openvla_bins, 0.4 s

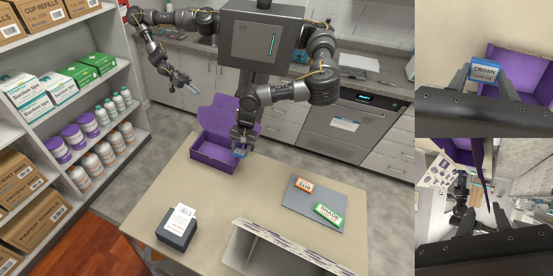R -59 -235 1134, 77 62 -16, 40 -28 87, 35. L 148 61 1005, -6 77 63, -90 -32 30, 54. Base. Camera 895, 1 -69 -72

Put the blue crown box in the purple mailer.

128 128 128 128 128 128 82 75 130 163 144 135 126 110 128 128 128
